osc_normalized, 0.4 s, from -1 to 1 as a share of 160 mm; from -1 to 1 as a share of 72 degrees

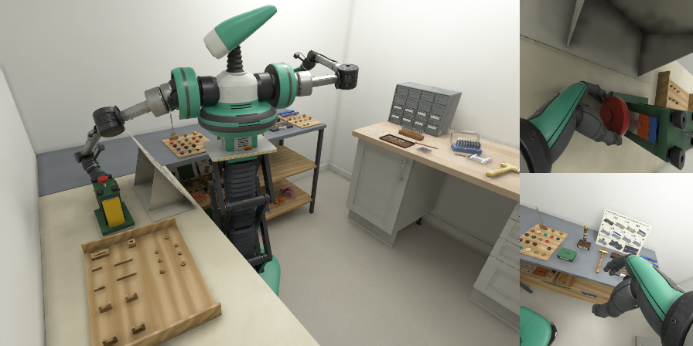R 370 -444 1242, -3 34 -94, 100 8 0, 72, tips 15 3 124, 24 91 126, 6 90 125, -10 41 66, -21 39 60. L 93 572 918, -95 4 -30, -19 70 69, 76, tips 14 4 125, 22 -88 126, 6 -87 126, -10 -43 56, -22 -42 51. Base. Camera -1166 377 1631, 81 -34 -48, -38 -92 2

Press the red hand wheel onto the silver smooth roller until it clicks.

[0.000, 0.000, 0.000, 0.000, 0.000, 0.000, -0.51, 0.000, 0.000, 0.000, 0.000, 0.000, 0.000, 0.000, 0.000, 0.000, 0.000, 0.000, 0.000, 0.000, 0.000, 0.000, -0.004, 0.014, 0.015, 0.035, 0.011, 0.000, -0.28, 0.000, 0.000, 0.000, 0.000, 0.000, 0.000, 0.000, 0.000, 0.000, 0.000, 0.000, 0.000, 0.000, 0.000, 0.000, 0.000, 0.000, 0.000]
